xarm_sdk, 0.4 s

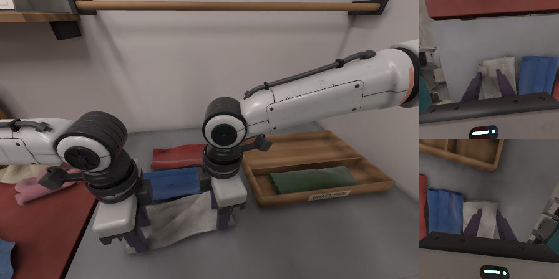R 370 -22 25, 0 0 -100, -97 -24 0, 42. L 325 147 24, -1 1 -100, 97 23 0, 43. Base. Camera 157 0 412, 80 0 -60, 0 -100 0
right.set_servo_cartesian([369.8, -22.5, 24.9, 179.9, 0.0, -76.3])
right.set_gripper_position(278)
left.set_servo_cartesian([324.8, 147.5, 23.6, -179.8, -0.4, 103.6])
left.set_gripper_position(283)
base.move(0.0, 0.0, 0.0)

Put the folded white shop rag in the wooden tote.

right.set_servo_cartesian([369.9, -22.6, 21.9, 179.9, 0.0, -76.3])
left.set_servo_cartesian([324.8, 148.2, 21.5, -179.9, -0.4, 103.6])
